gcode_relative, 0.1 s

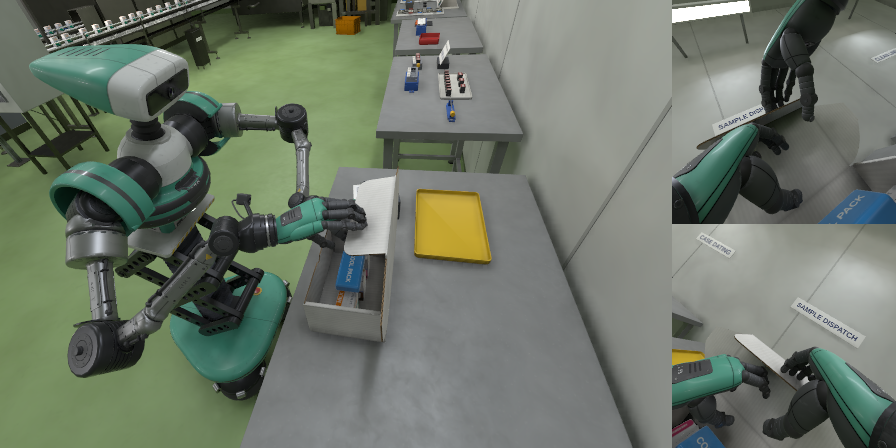R 621 -182 252, 64 31 -71, 64 30 71, 73, tips 15 2 125, 22 88 126, 4 92 125, -12 92 122, -28 93 108. L 658 -142 179, 79 -44 -42, -36 20 -91, 60, tips 15 -10 125, 24 -84 126, 6 -85 126, -10 -40 66, -21 -39 60. Base. Camera 737 -613 684, -21 70 -68, 97 22 -8

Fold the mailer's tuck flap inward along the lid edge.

T1 G91 G1 X1.1 Y-0.4 Z-5.0 A0.0 B0.0 C0.0 S70.5
T2 G91 G1 X-17.0 Y14.8 Z1.3 A-1.3 B1.3 C1.3 S86.9
T2 M100 (thumb) 0.0 5.6 0.1
T2 M100 (index) 0.0 -4.2 0.1
T2 M100 (middle) 0.9 -5.1 -0.3
